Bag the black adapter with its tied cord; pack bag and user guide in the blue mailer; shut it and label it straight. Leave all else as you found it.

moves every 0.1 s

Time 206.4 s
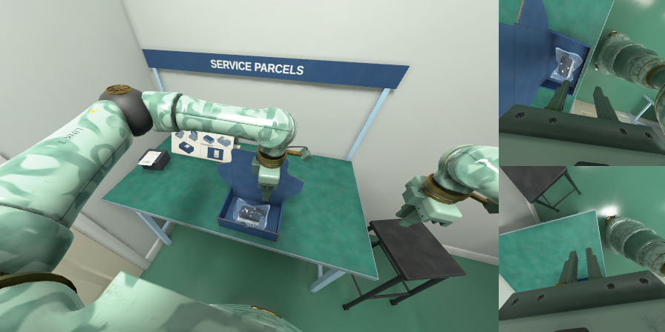C545 R605612309500600500472500404017e629563241 L511603326500600500484500401045e438540325 E516545

R439498526 L441508534500503500500
R441499525500499500508 L443507533500504500500
R441499525 L442508533500504501500
R440499526500500500508 L441508534500503501500
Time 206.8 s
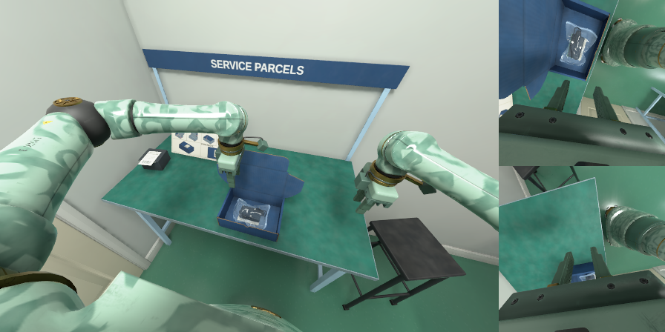C545 R579611320500600500473500404033e618564260 L486607341500600500479500402045e416544321 E516545

R440498527 L441508534500503500500
R442498528501500501505e457503539 L445507535500503500500
R451500536501499502500 L458508540500503499500
R464502547502499504500 L476507548500502497500
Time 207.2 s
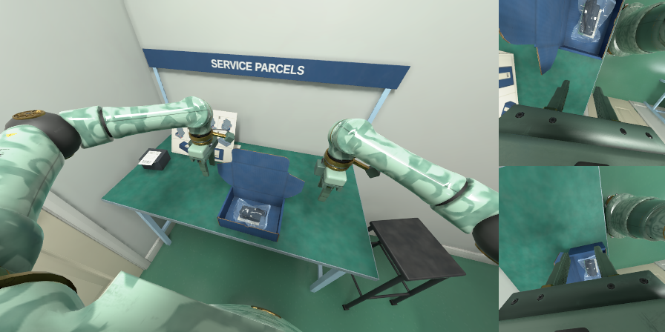C545 R558611330500600500473500404046e601565276 L466610354501600500475500403045e404547315 E516545

R480503557502500506500 L502507554499501495500
R493505558503500506500 L524505553499501494500
R500504539503500504500 L524502535500500496500
R502501514502500502500 L513500512
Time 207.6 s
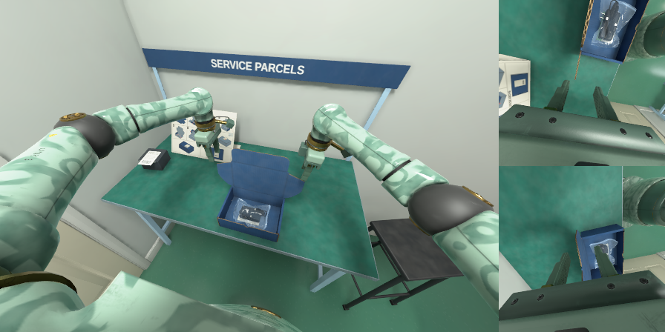C545 R549613353492600501474499404046e581563285 L467613376508600497473499404045e418551320 E516545

hold
hold
hold
L501500501
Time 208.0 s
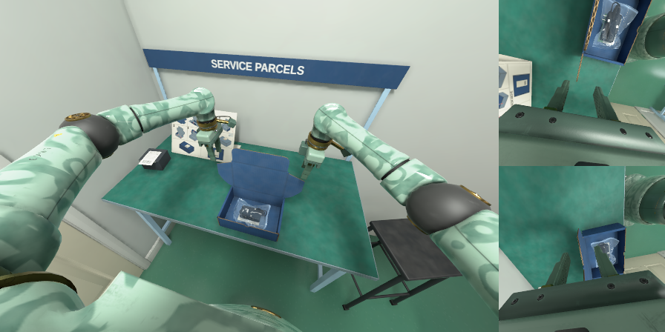C545 R550612354492600502473500404046e581563286 L468613377508600498474500404045e419551321 E516545

R502500501
R502500500
R502500500
R501500500
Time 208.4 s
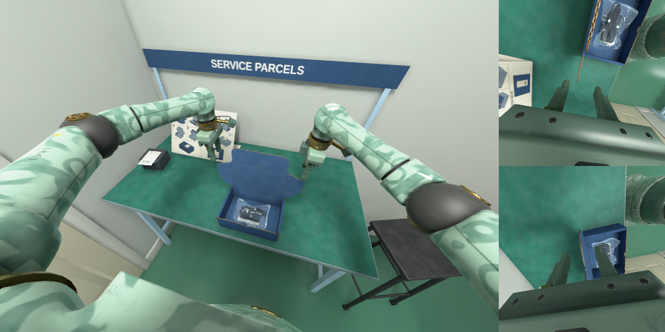C545 R550613355492600502473500404046e581563286 L468613377508600498474500404045e419551321 E516545

hold
hold
R499516498501500500497 L503516499500502499497
R498533497502501499500 L505533500501503499500
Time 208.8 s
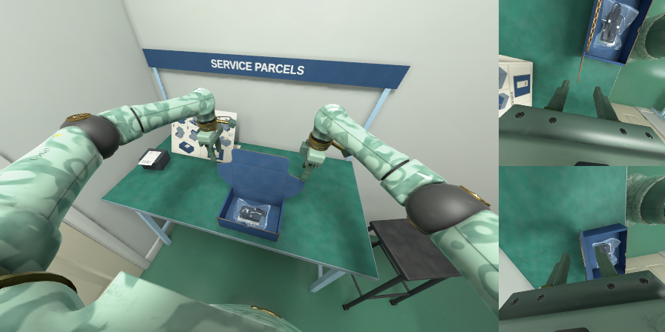C545 R550615355492600503473500404043e581564286 L469615377509600498473500404043e419552321 E516545

R499541497502501499497 L506542501502503500497
R499537498503501500500 L507538501503503500500
R499523498502500500497 L504523500502502500497
R499508498 L501507499
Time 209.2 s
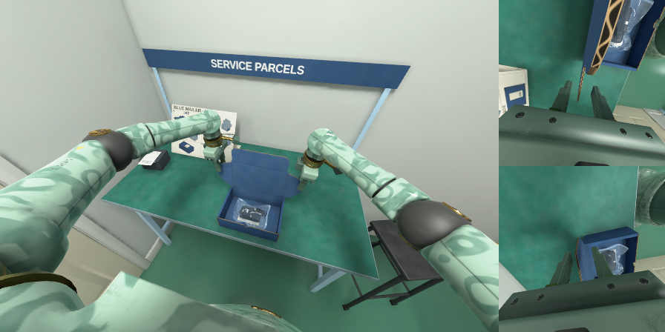C545 R550630354492600506472503404037e580572283 L471630377509600500469503405037e423560320 E516545

R500500499500500500497 L499499499500500499497
hold
R500499500500500500497 L500499500500500500497
hold
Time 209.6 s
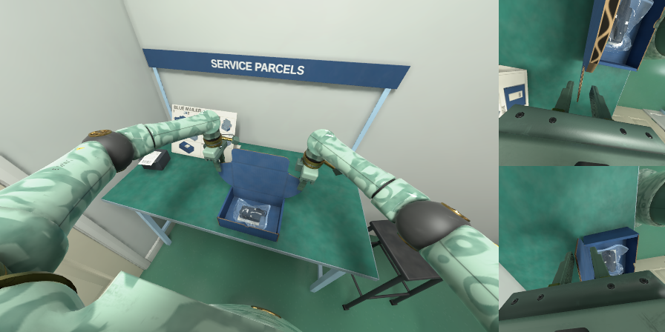C545 R550630354492600505472503404031e580572283 L471630377510600500469503405031e423560320 E516545

R500499499500500500497 L500500500501500500497
hold
R500500499500500500497 L500499499500500500497
hold
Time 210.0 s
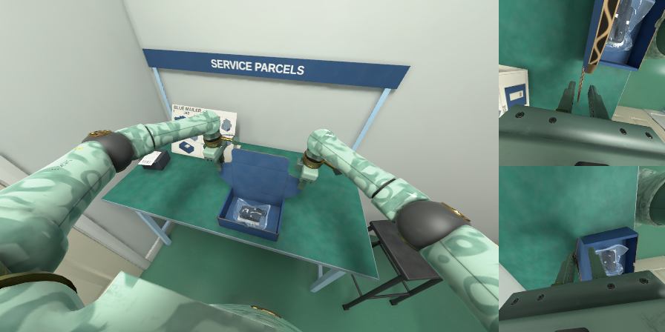C545 R550630354492600505472503404025e580572283 L471630377510600501469504405025e422560320 E516545

R500500500500500500497 L500499499500500500497
hold
R500499500501500500497 L500500500500500500497
hold
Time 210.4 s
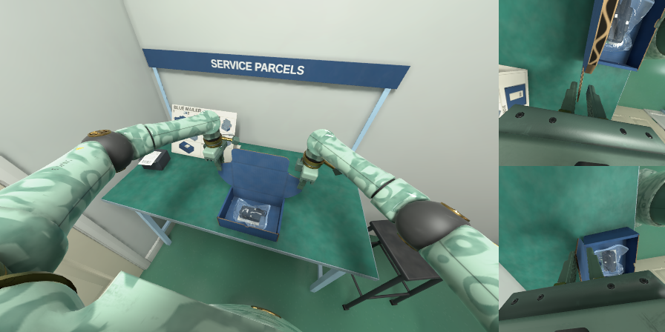C545 R550630354492600506472503404019e580572283 L471630377510600501469503405019e422560320 E516545

R500499499500500500497 L500499499500500500497
L500499499
hold
R500500499500500500497 L500500500500500500497
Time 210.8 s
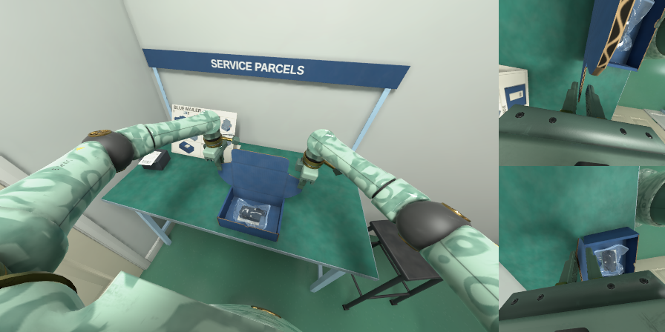C545 R550630354492600506472504404016e580572283 L471630377510600500469503405016e422560320 E516545

hold
R500500500500500500497 L500499499500500500497
L500499499
R500499499500500500497 L500499499500500500497
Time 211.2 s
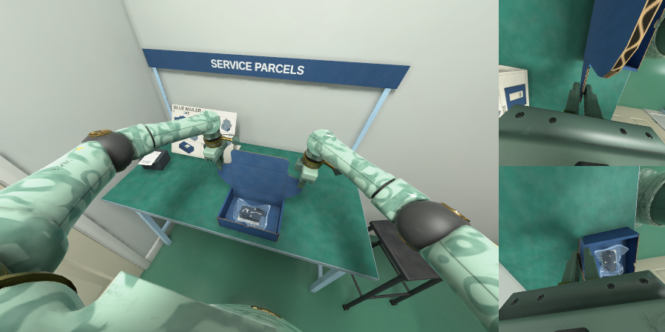C545 R550630354492600506472503404010e580572283 L471630377510600500469503405010e422560320 E516545

R500499499
R500500499500500500497 L500500500500500500497
hold
hold
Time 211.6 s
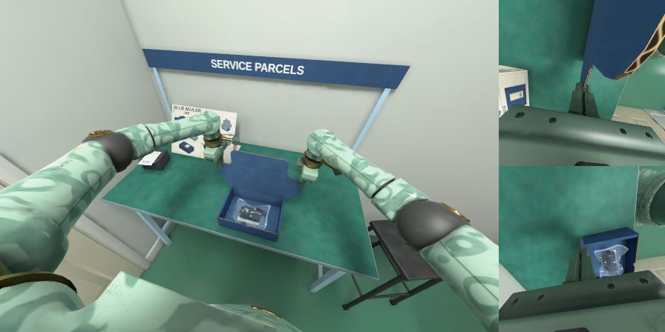C545 R550630354492600506472503404002e580572283 L471630377510600501469504405002e422560320 E516545

hold
R498500496501508500500 L499500496500492500500
R497500493501515500507 L498500492500485500507
R496500491502518500500 L498500490500481499500
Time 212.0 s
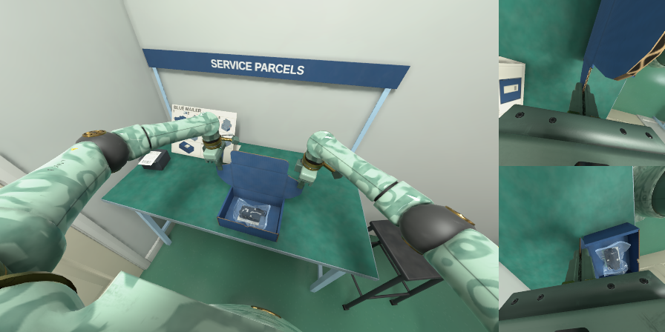C545 R549630352493600507459504409002e582573282 L471630375510599502483504402002e420560320 E516545

R495500492501518501500 L498501490500481499500
R495500492501519501500 L499501490500481499500
R494500492501519501500 L500501490500482499500
R494500493501519501500 L501501489500481499500e492495498
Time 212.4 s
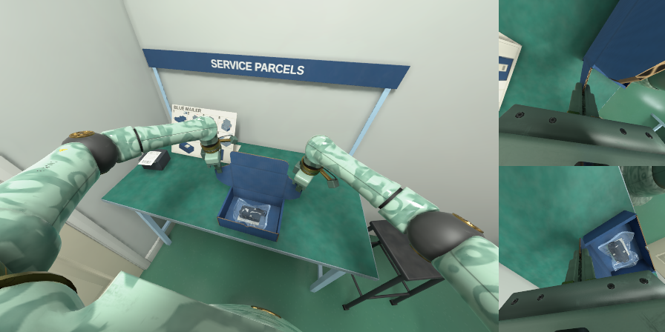C545 R548630349495599511439505421003e585575279 L470630372511599506507505400002e415559318 E516545

R493500493501519501500 L501501489500481499500
R493500494501519501500 L502501490500482499500
R493500494501519501500 L503501490500482499500
R492500494501519501500 L504501490500481499500
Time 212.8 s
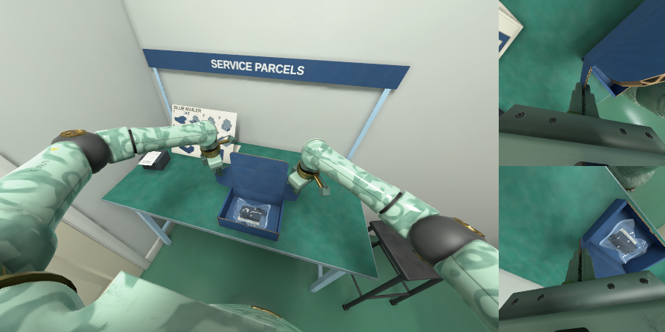C545 R545631346497599514417505444003e587577278 L471631368510599510538505407002e412558317 E516545

R492500495501519501500 L504501490500481499500
R492500496501518501500 L505501491500482499500
R492500496501518501500 L505501491500482499500
R491500496501518501500 L506501491500482499500
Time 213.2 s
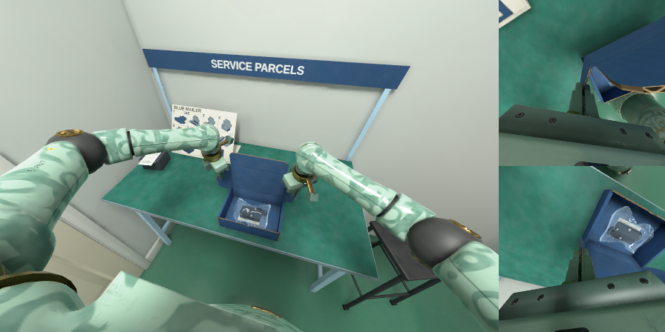C545 R541631344499599516405505468003e586578278 L473631364509599513562505421002e410558316 E516545

R491500497501519501500 L506501492500482499500
R491500498501519502500 L507501492499482498500
R491500498501518502500 L507501493500482498500
R491500499501518501500 L508501493500482498500
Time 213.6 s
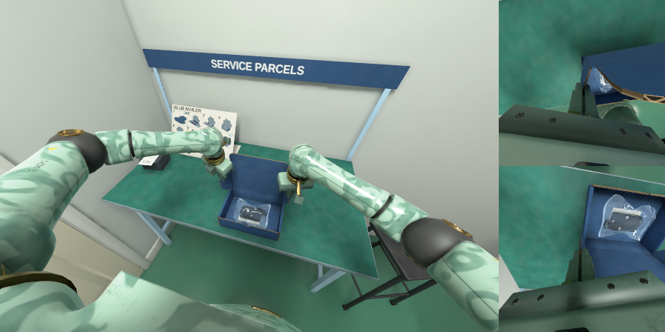C545 R538632343501599517400503491003e584579278 L475631362508598515579503439002e410558317 E516545

R492499499501518501500 L508501494500482498500
R492499500501518501500 L509501494500482498500
R491500500502518502500 L509501494500482498500
R491501498504517501500 L509501494501482498500
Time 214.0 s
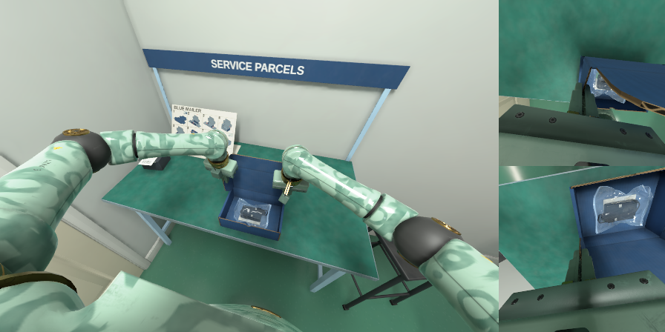C545 R534632343505598519402500522003e581579279 L478632359506598518594500466002e412558317 E516545

R492502496506514500500 L507502494502484498500
R493506493510509499500 L503506491507489497500e496502498
R493509489514505497500 L499510487513495496500
R494512486516502495500 L496514485517499495500
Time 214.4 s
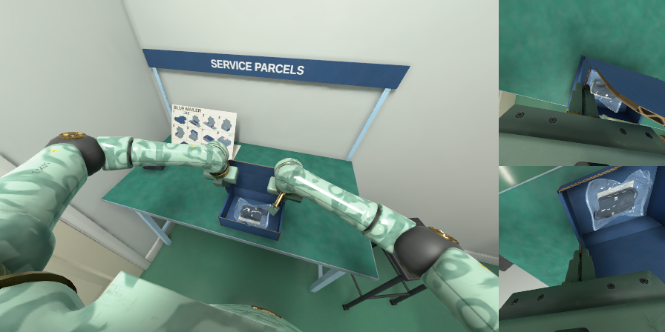C545 R532635340510593534406498534003e582583276 L479634355509594533598498479002e409559316 E516545

R494513485516500495500e507514487 L496515484517500495500
R495514486516499495500 L496517485517500496500
R495515487517499495500 L496517486517500496500
R496516488517500495500 L497519488517501495500
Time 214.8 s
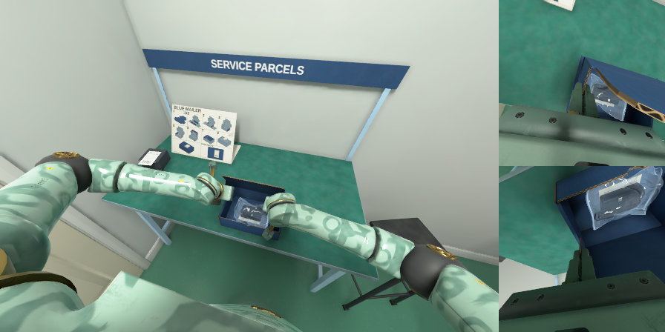C545 R530641334517581556406496534003e584590270 L477640349516581556598496479002e402567309 E516545

R496516489517500494500 L497519489517501496500
R496517490518499494500 L497520490517500496500
R496517491517499494500e493514489 L498520492517500496500
R497518492517499495500e491513490 L498521493518500496500
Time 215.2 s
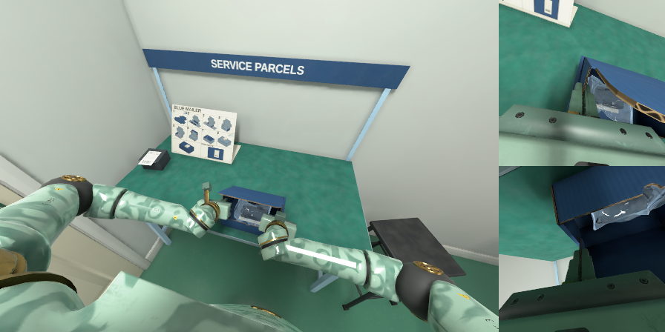C545 R529648331522565573406495533003e582597264 L477647346521565573597494477002e400577302 E516545

R497517493516499495500e489512490 L499520493517501496500
R497510495510499497500 L499513495510500498500
L500505497503500500500
hold
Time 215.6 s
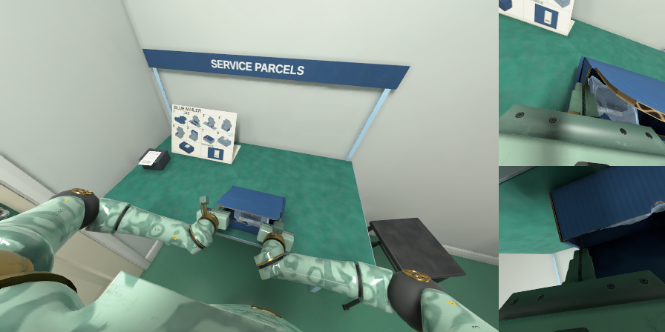C545 R529653329525552582406494533002e579600261 L476652344524551582597493476002e402584298 E516545

hold
hold
R498499500500499499516
hold
hold
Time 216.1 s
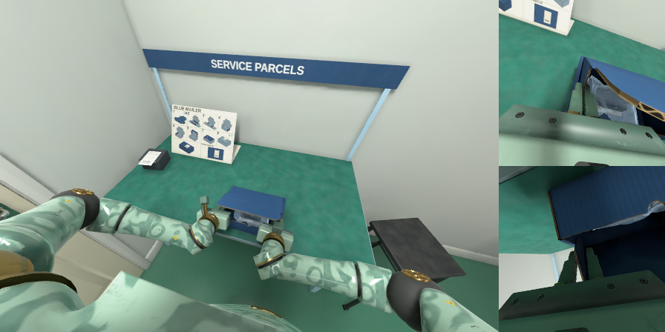C545 R528653329525552582406494532019e579600261 L476652344524551582597493476002e402584298 E516545

L499501500
R500493491500499502500
R498482476499499504500
R500479472497499509506
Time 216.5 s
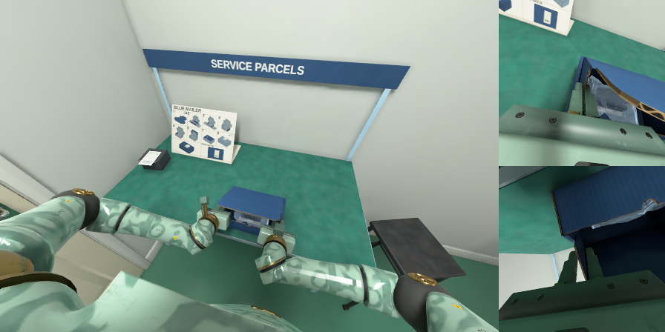C545 R528649324522553582405492531018e582601259 L476652344524551582597493476002e402584298 E516545

R507486481495498513500e531492492
R513493490494497516504
R515496494493497517500
R515496495493497518504
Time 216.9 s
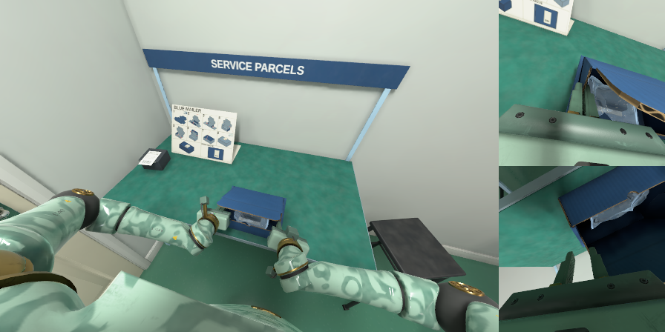C545 R532645319507563578408474529028e596596255 L476652344524551582597494476002e402584298 E516545

R515495495493497518500
R513495495493497517503
R510496496493497517500e528477493
R506496498494497517500
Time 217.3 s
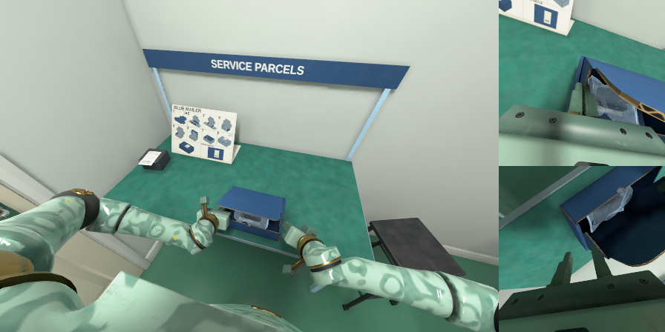C545 R537643317486569571416454529035e610587252 L476652344524551582597494476002e402584298 E516545

R503496499493497518500
R500495498493497518500
R499495499494497517500
R498495499494496517503
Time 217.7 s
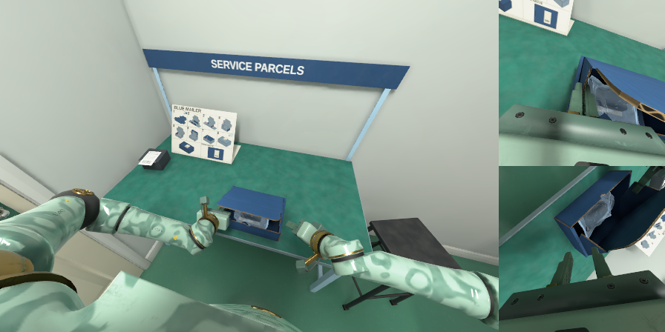C545 R538641316466569563429437531035e617581248 L476652344524551582597494476002e402584298 E516545

R497495500493496518500
R496495500493497518500
R496494500493497518500
R495494499493497517500
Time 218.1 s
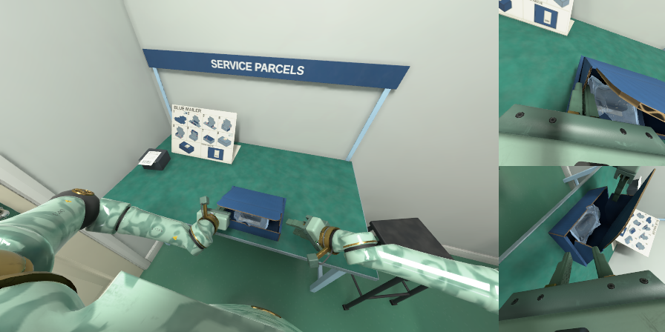C545 R536639316445564554446424535038e621576248 L476652344524551582597494476002e402584298 E516545

R495494500494497517500
R495494500494497518500
R495493500493497518500
R495492500493496518500
